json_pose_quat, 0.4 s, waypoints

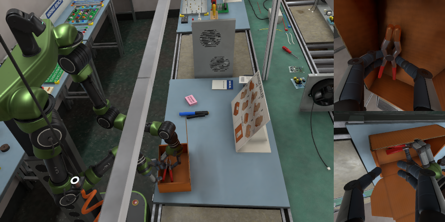R 422 -100 141, 47 23 -85, -6 97 23, 35, tips 0 -26 146, 12 25 147, -12 26 147. L 457 9 39, -37 -26 -89, 93 -1 -38, 23, tips 0 21 145, 12 -18 146, -12 -22 146. Base. Camera 595 -920 1342, -8 72 -69, 99 0 -11
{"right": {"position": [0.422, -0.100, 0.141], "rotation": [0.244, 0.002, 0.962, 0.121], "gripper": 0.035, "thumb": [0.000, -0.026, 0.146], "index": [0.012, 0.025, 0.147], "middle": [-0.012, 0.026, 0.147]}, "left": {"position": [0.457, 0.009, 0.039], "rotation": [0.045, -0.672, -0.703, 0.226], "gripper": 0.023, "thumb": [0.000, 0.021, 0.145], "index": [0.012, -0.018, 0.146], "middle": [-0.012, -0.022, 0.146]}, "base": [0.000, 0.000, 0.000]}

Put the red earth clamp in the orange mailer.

{"right": {"index": [0.012, 0.025, 0.146]}, "left": {"position": [0.456, 0.009, 0.033], "rotation": [0.044, -0.672, -0.704, 0.225], "gripper": 0.009, "thumb": [0.000, 0.015, 0.143], "index": [0.012, -0.012, 0.145], "middle": [-0.012, -0.016, 0.145]}}
